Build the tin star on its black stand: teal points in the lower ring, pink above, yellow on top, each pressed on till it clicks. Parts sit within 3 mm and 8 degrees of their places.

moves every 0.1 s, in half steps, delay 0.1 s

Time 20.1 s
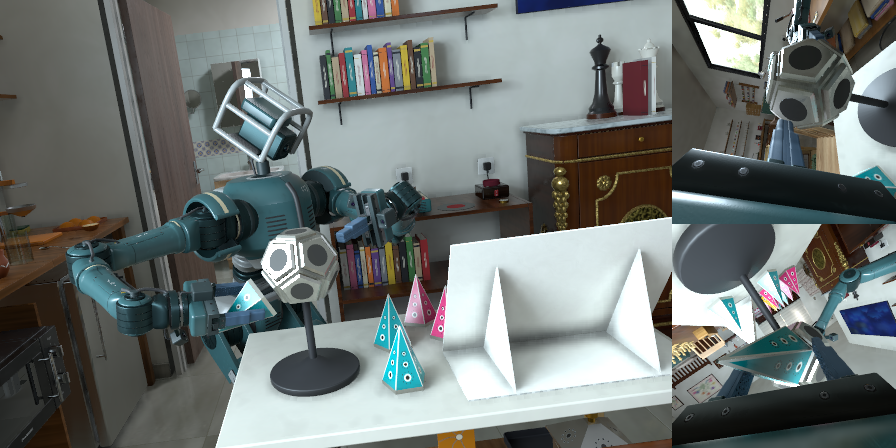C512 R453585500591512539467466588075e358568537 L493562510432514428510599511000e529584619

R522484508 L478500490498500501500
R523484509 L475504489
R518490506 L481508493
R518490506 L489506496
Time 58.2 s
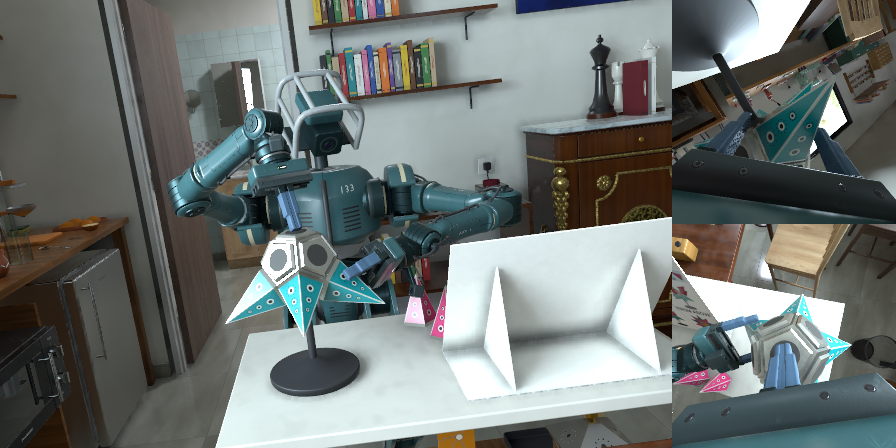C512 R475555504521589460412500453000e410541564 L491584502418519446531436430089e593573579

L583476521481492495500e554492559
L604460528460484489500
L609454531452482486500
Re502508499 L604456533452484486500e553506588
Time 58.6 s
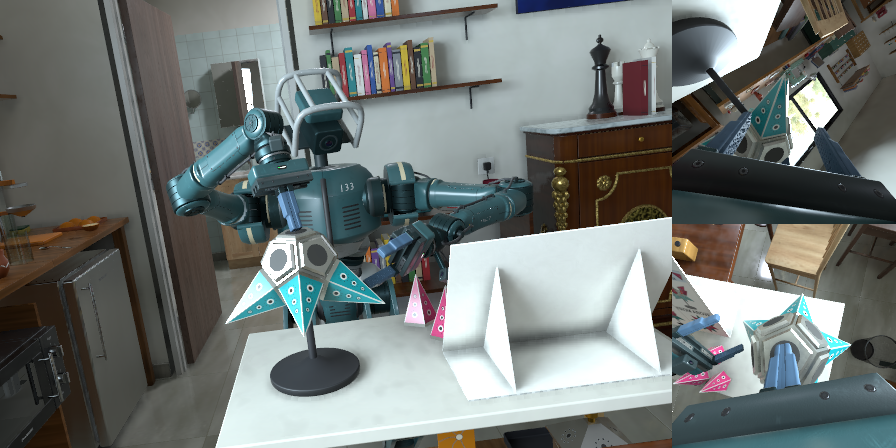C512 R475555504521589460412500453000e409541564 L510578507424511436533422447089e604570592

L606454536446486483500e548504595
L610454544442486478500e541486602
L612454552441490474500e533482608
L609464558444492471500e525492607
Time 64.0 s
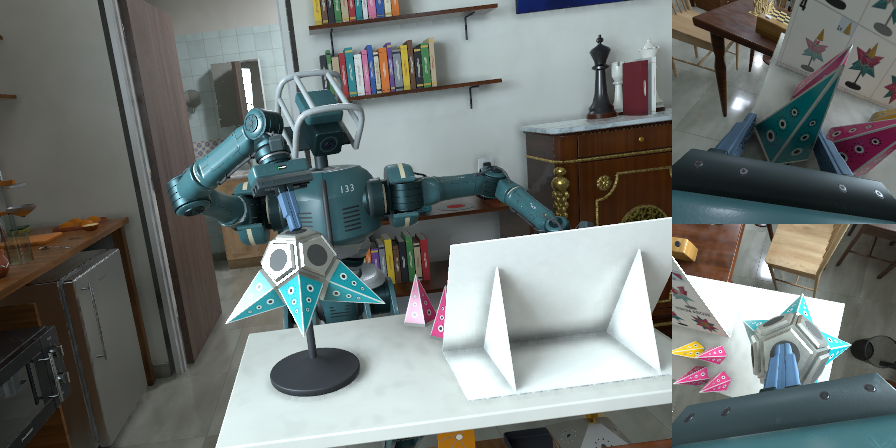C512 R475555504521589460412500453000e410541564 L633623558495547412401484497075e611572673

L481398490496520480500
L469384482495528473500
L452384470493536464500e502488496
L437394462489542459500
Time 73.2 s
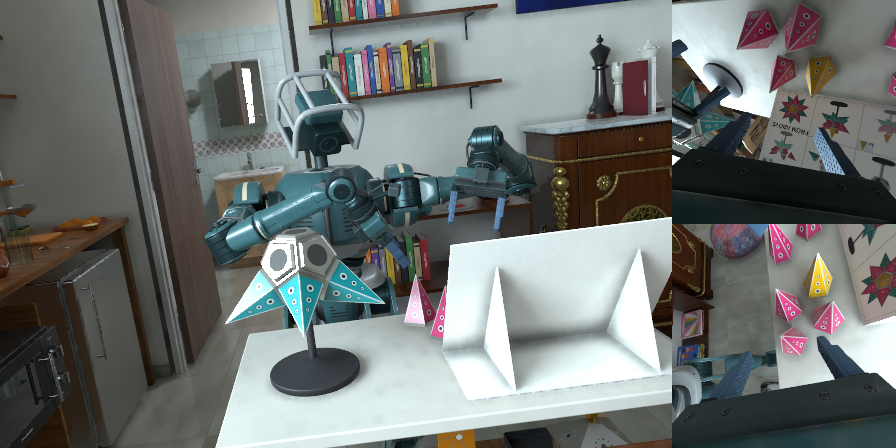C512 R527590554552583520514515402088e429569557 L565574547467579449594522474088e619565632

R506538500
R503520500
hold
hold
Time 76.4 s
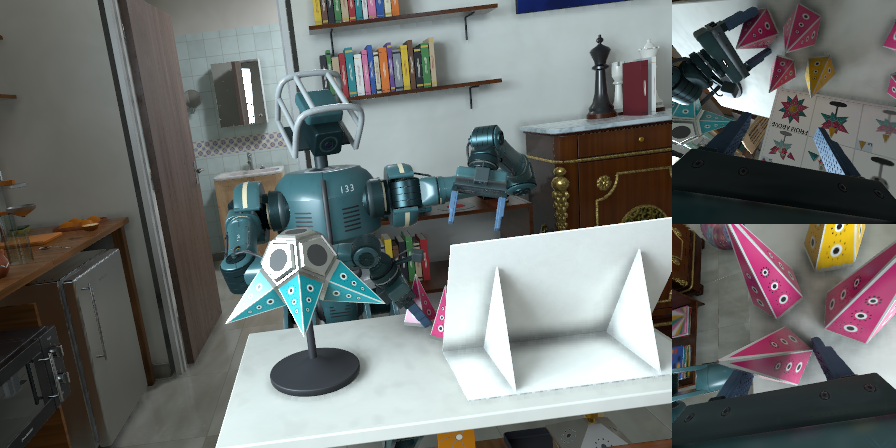C512 R535625557552583521514516402075e434589560 L566574547468580449594522475088e619565632

R461424504490496503500 L553516513530468517500
R440406500480490504500 L556520513539458522500
R425400498471486506500 L553524516546454524500
R417400494465484508500 L554528517546452524500
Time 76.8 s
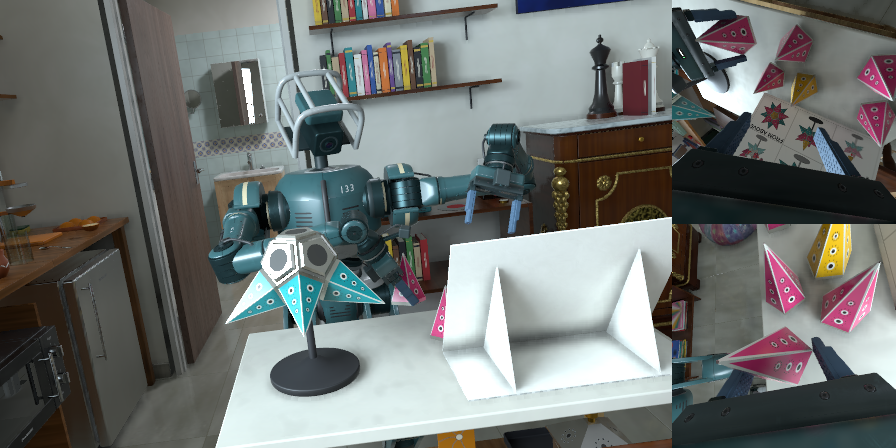C512 R527610558550585516517508402075e427580558 L576577550468586459593536503088e619565634

R412404485461482509500 L555532519546452524500
R410408476459480511500 L559534521546452524500
R406412466455480512500 L565536521546452524500
R407414458452480511500 L569536523543452524500
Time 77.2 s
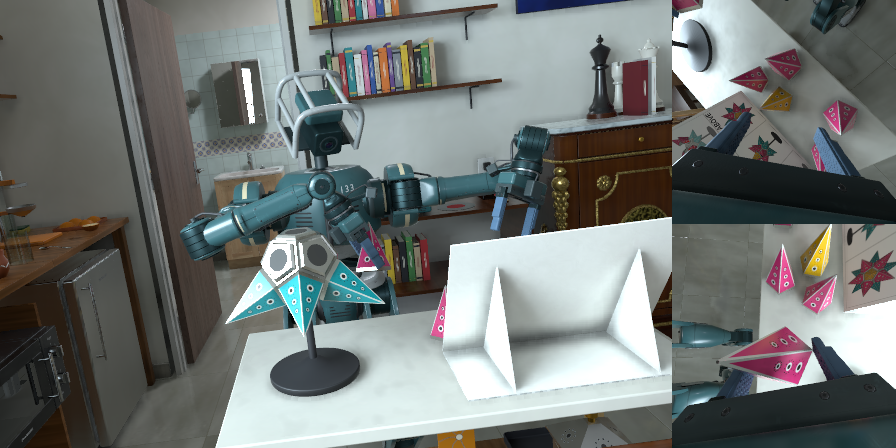C512 R508590555544590496530481406075e413564558 L589584553463591479576542549088e619565632

R407418445449478511500 L574540526545452522500
R411424434448476512500 L574540526545454522500
R416432422446476514500 L565536521538460520500
R425444417446476514500 L554530517531468516500
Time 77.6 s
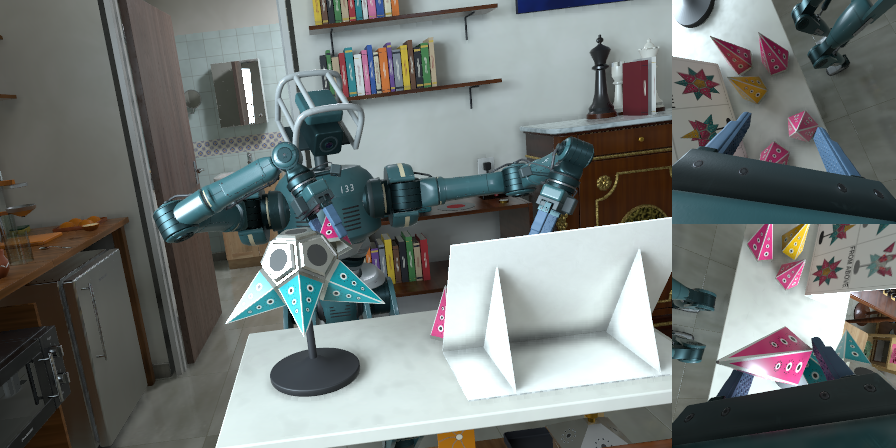C512 R489572544539587469547452426075e398554564 L605592558451587495545530584088e619566632

R447462430457482510500 L536520512522478510500
R466480447470488507500 L518512506514486507500
R484492469484494503500 L507506502
hold
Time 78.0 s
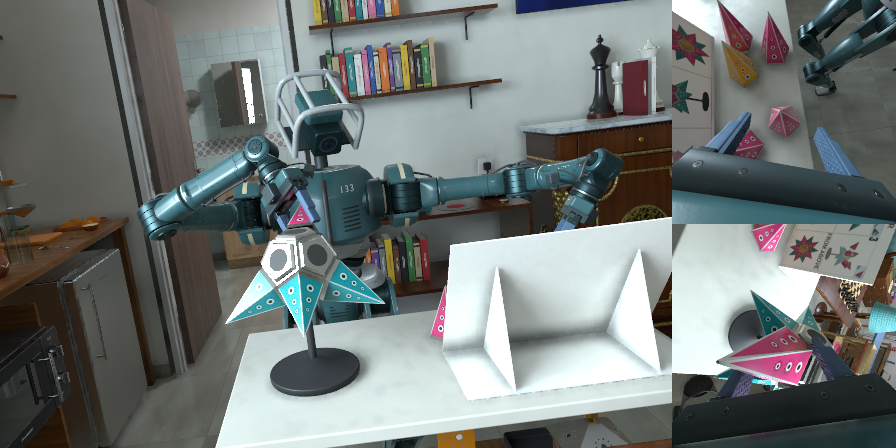C512 R476563530539576448561437452075e389554569 L613597561444583500526517595088e619567630

L500500500
L500500500500500500500
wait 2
R501502502
hold
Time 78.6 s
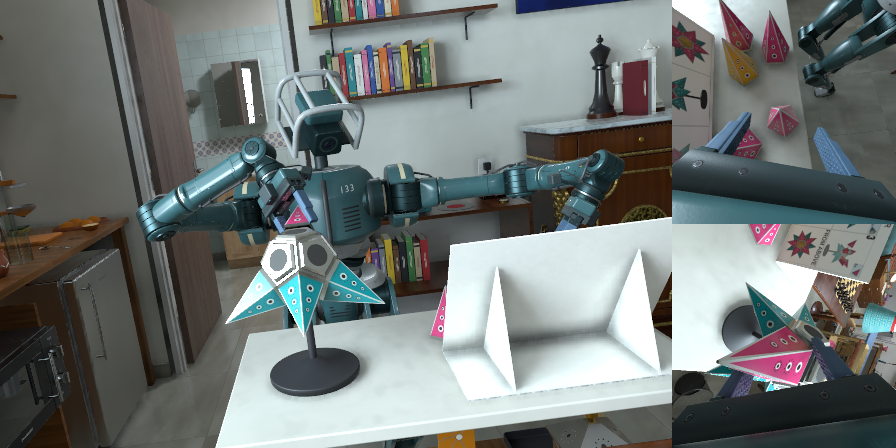C512 R476563528539575447561436453075e388554569 L613597561443582501526517595088e619567629

hold
hold
R499502490
R499504480
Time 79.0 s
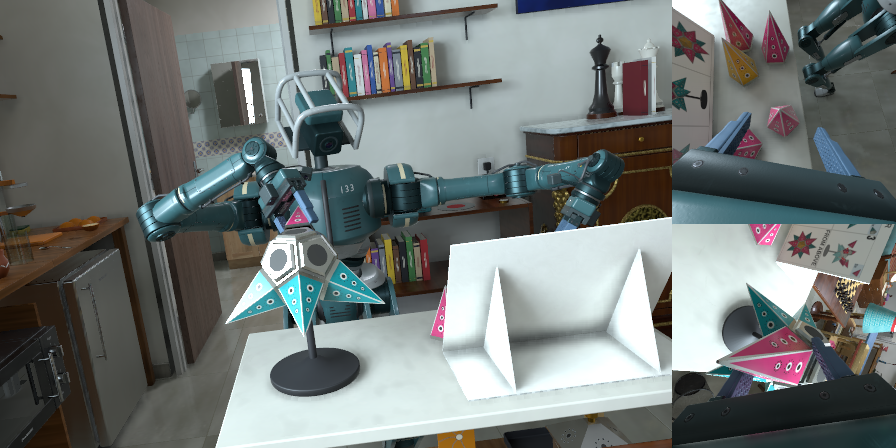C512 R476563528539575447561436453075e388554569 L613597561443582501526517595088e619567629

R500508479
R501508483
R501510483
R501512483
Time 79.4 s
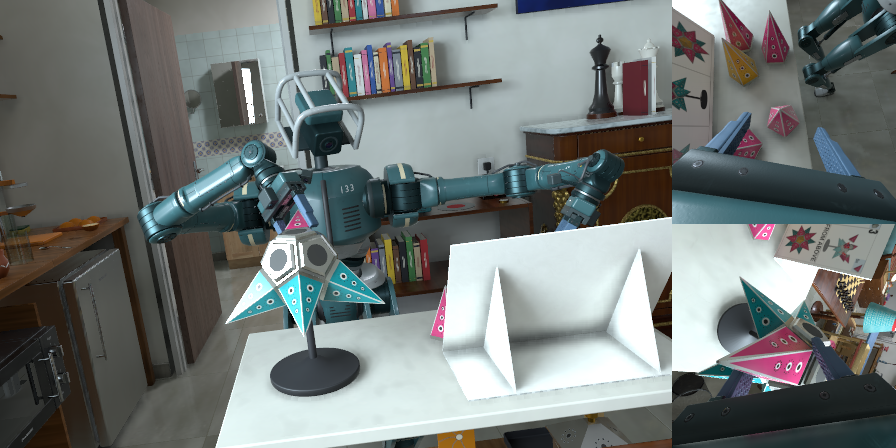C512 R476565523539575447561436453075e389556568 L613597561443583501526517595088e619567629

R500516482
R502520477
R502522477
R503520482
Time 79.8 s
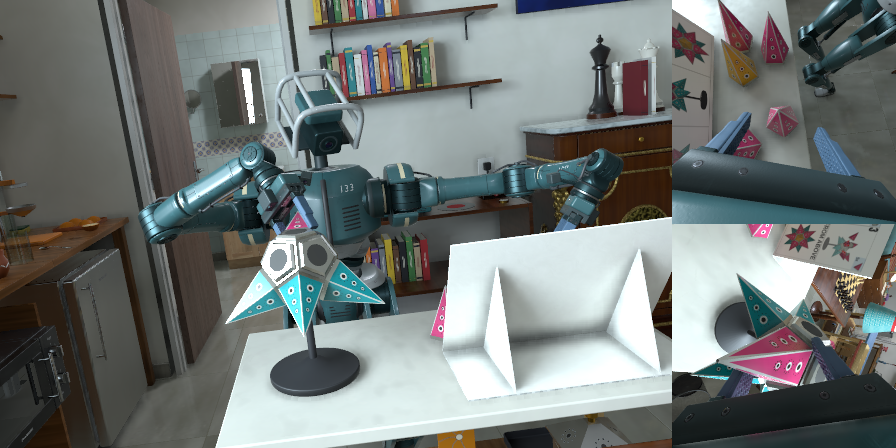C512 R476565523539575447561436454075e389556568 L613597561444583500526517595088e619567630

R500510494
R501500507
R501498510
hold
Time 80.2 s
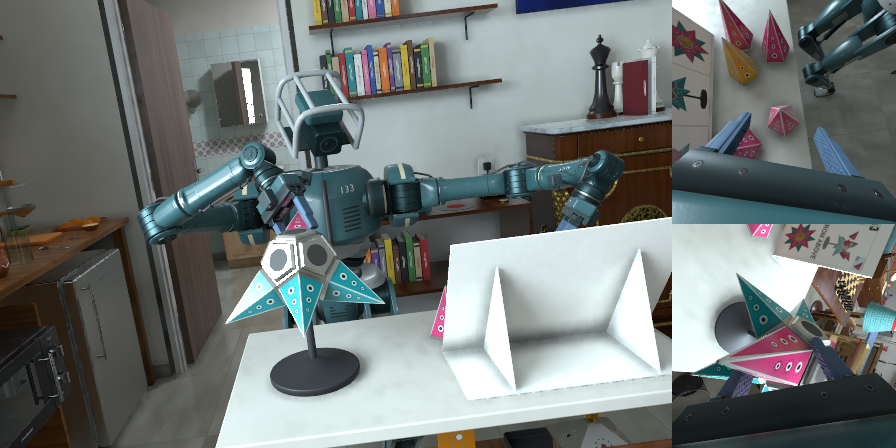C512 R476565523539575447561436454075e389556568 L613597560443582501526517595088e619567630

hold
hold
R502496509500498500514 L491530502
L483562504
R500498506500500500500 L475584505
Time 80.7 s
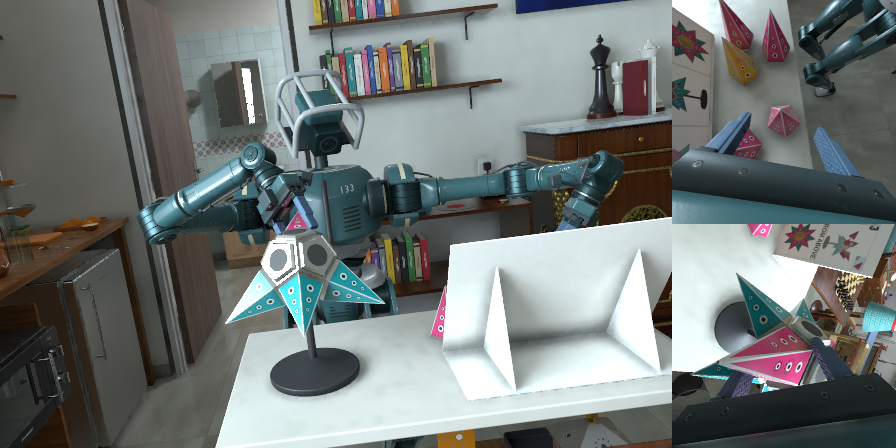C512 R476565523539575447561436454078e389556568 L613599560444583501526517595088e619567630

L473594502
L474588501
L480570501
L486548502
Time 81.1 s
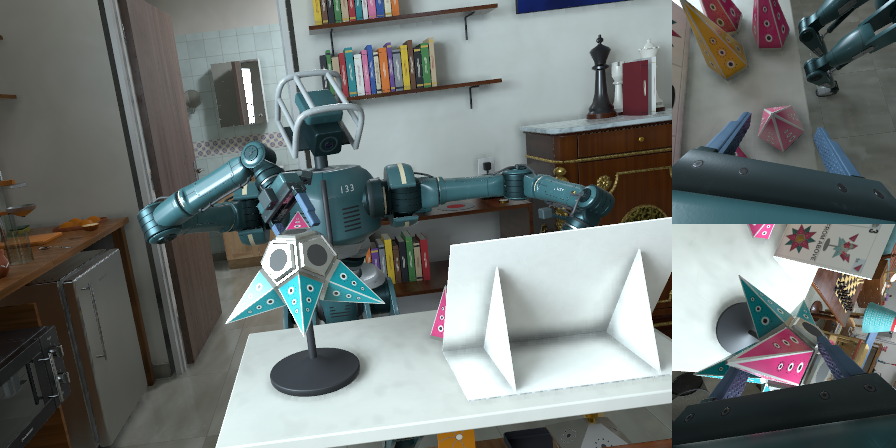C512 R476565524539575447561436454089e389556568 L607618561443582501526517595088e619569634

L492528499
L497514500
hold
hold
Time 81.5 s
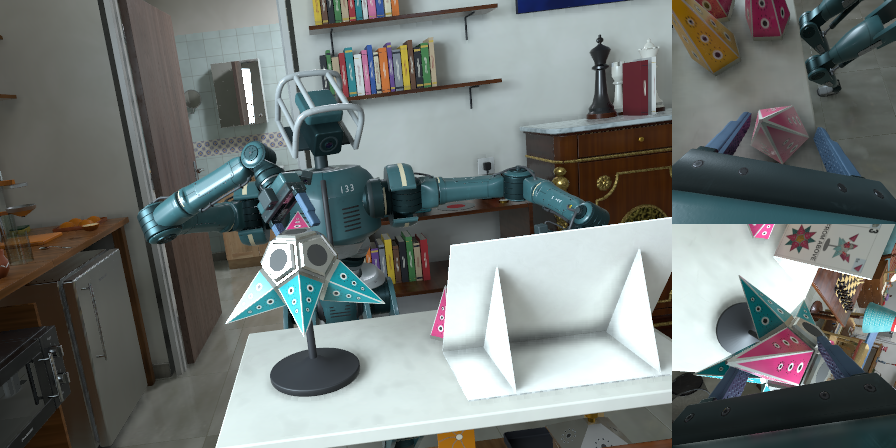C512 R476565524539575447561436454089e389556568 L605626561443582501526517595088e619569633

hold
L500498500500498500460
L500500500500498500460
L500500500500500500460
L500500500500500500460
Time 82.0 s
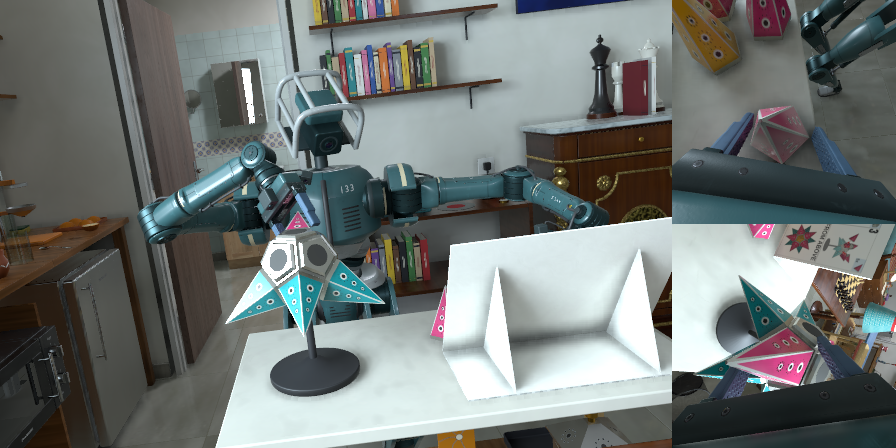C512 R476565524539575447561436454089e389556568 L605626561443582500525517595077e619569634

L500500500500500500490
L500500500500500500490
L493486501500500500490
L482462500498500504500
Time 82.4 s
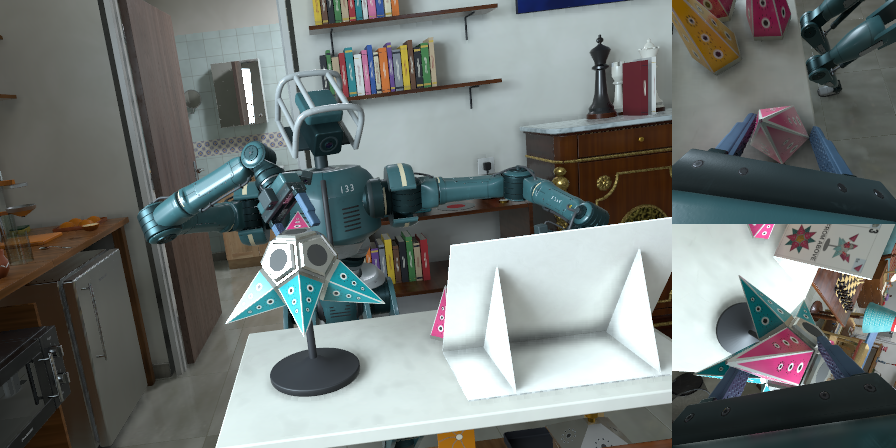C512 R476565524539575447561436454089e389556568 L605626561443582500525517595075e619569634

L459434495497496515500
L433412488493492529500
L414404481491492539500
L403404474491492542500
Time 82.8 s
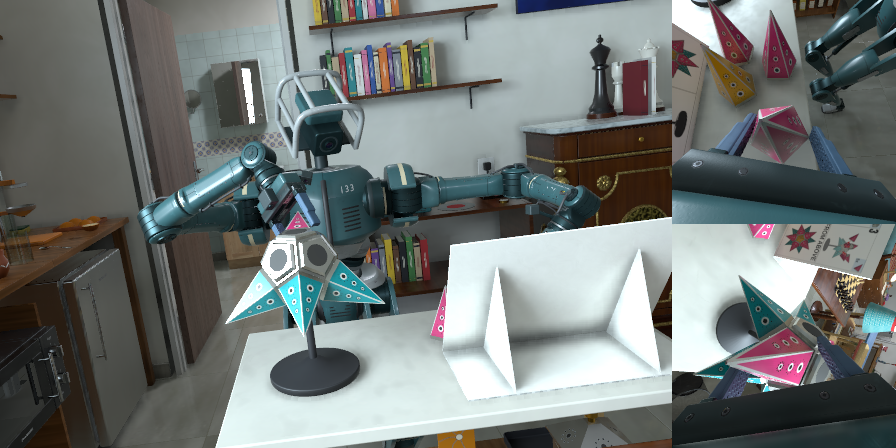C512 R476565524539575447561436454089e389556568 L594610560432573495518523596075e619568637

L396408467491490542500
L394414464491490542500
L393422459492490540500
L391428453491490539500
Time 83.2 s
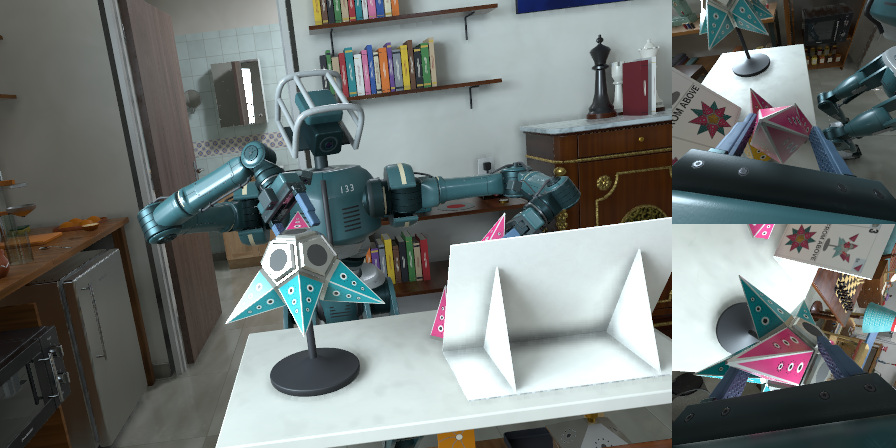C512 R476565524539575447561436454089e389556568 L571591554414549487503532595075e619568637

R500496513 L391434451491492536500
R501488538 L389438449491492536500
R509490570503500497500e495494504 L387442446491490536500e495502447
R524500597509502495500e506484500 L390448444491490533500
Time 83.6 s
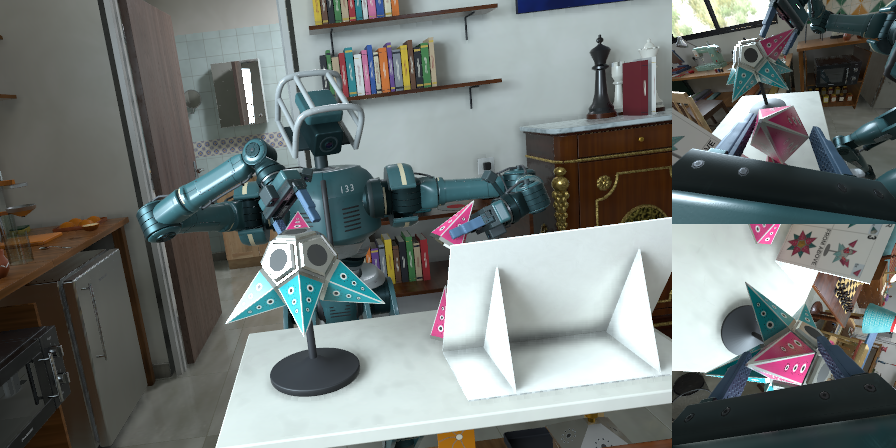C512 R477563532540575447561436453089e388554569 L544575542404519478486536592075e618569626

R546514610522504489500e519484492 L390454441492492531500
R564528611536504480500 L389460439494492531500
R582542598548504473500 L389464436495492528500
R598550582552506469500 L391470435495492525500
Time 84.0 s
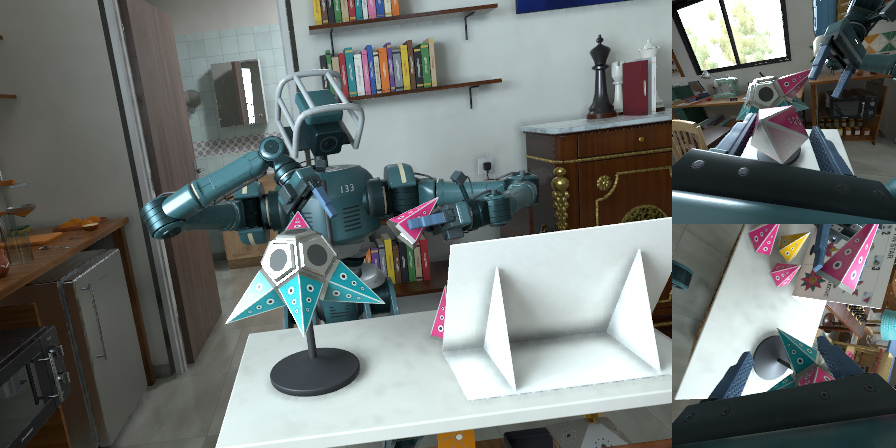C512 R487568553546579461552440440089e392553567 L523566532403499474475535590075e615570613

R609556565555506469500 L392478434495494519500
R615558547555506469500 L395484437496496511500
R618558529552506469500 L410492445497496505500e446506423
R618558513548506470500 L435498460e457498445
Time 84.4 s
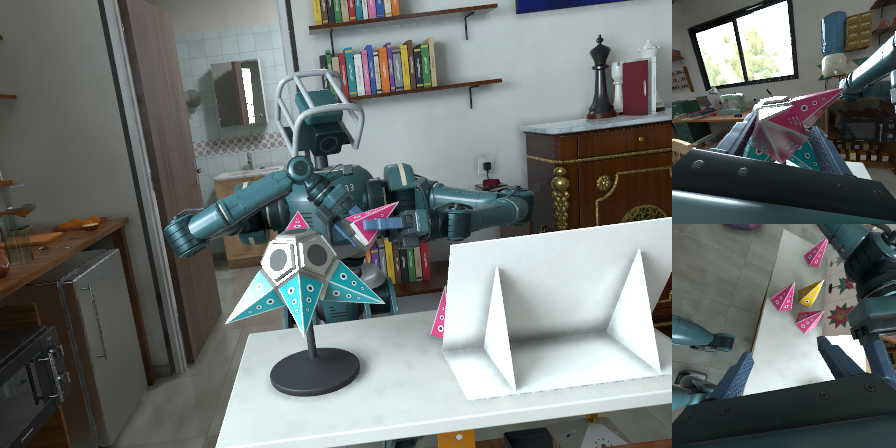C512 R511580565563577490537459417089e406564560 L500561519405487472469534589075e604576592

R617560499542506472500 L461502475500498500500e473500468
R612558487538506476500 L483502489e484506484
R598550480529504481500 Le499502498
R580544477517502489500
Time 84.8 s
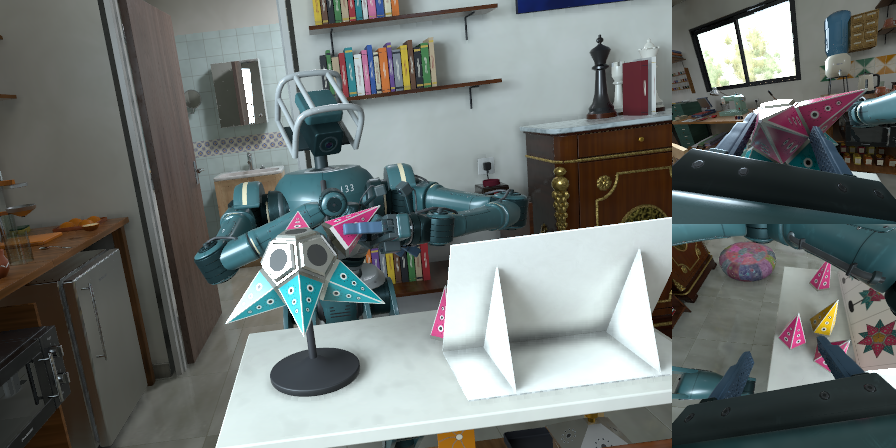C512 R535591564576564509528480406089e421581558 L492561515406486470467533588075e597576584

R559536477508502494500
R538524483
R521516490
hold
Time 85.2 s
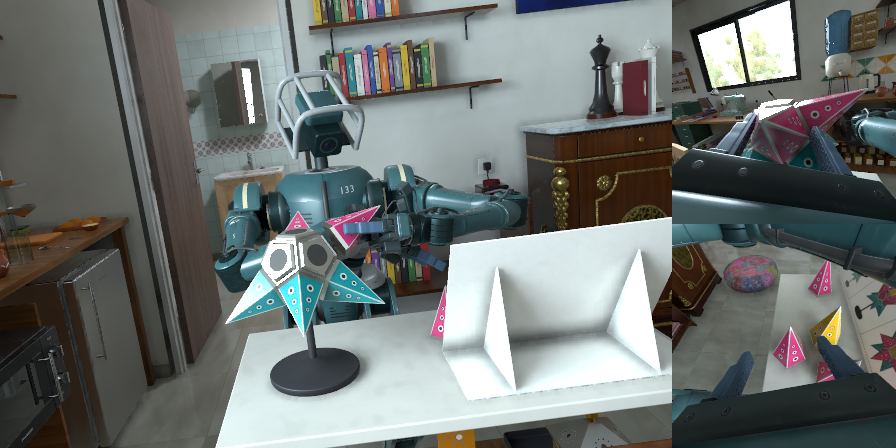C512 R546598560579560512526485405089e432587559 L492561515406486470467534588075e597576584

hold
hold
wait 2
R500500497
hold
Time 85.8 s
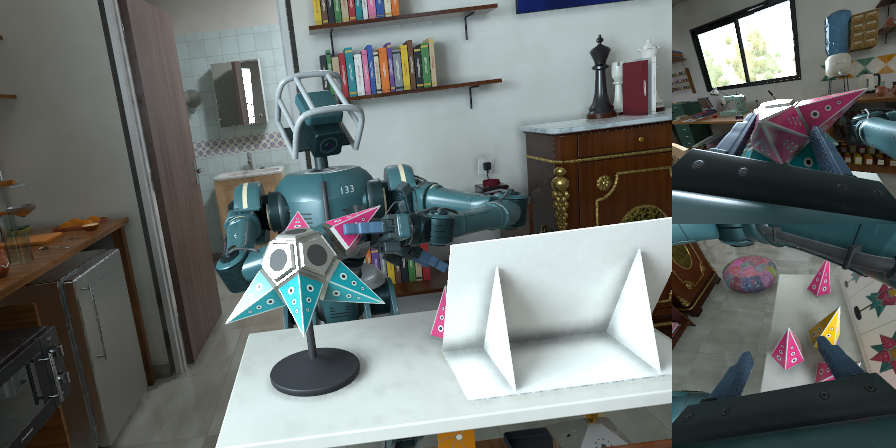C512 R547598560579560512526484405089e432587559 L492561515406486470467534588075e597576584

hold
hold
L492504496
L484506493
L481508493
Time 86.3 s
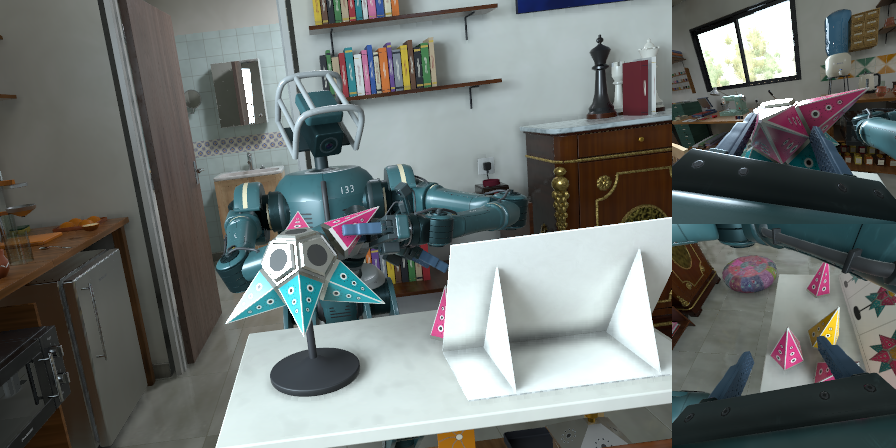C512 R547598560579560512526484405089e432587559 L491562514406486470467533588075e597576584

L482508494
L485508494
L485510494
L484516493
